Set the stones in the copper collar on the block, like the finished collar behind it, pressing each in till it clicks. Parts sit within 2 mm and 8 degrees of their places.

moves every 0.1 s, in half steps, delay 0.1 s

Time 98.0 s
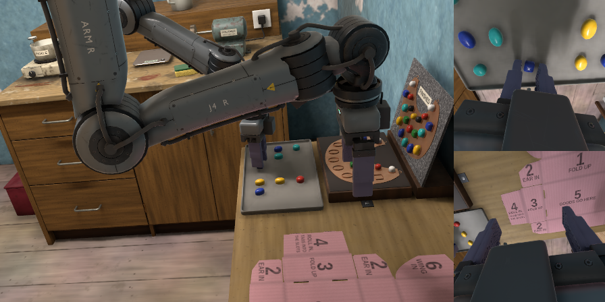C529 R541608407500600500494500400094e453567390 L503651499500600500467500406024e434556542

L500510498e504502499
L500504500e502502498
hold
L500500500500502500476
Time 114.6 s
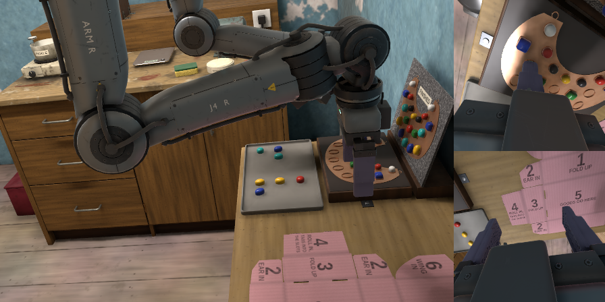C529 R541608407500600500494500400094e453567390 L563644501500600500524499403000e475568515

L477484483500508500500
L458488472500512498500
L444494463500514500500
L431500457500514500500
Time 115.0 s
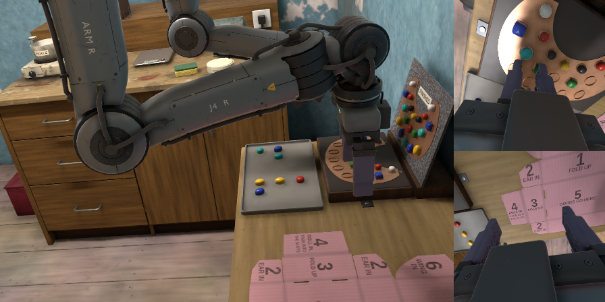C529 R541607407500600500494500400094e453567390 L557641497500600500518500402027e470568516

L426502452500516500500
L420506451500516500500
L424510451500516500500
L431514457500514500500
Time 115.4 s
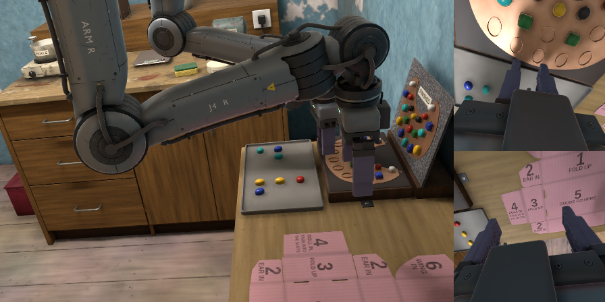C529 R541607407500600500494500400094e453567390 L541641487500600500506500400027e459567521

L442518461500514500500
L455520469498512502500
L469520480498510502500
L484516489500506500500
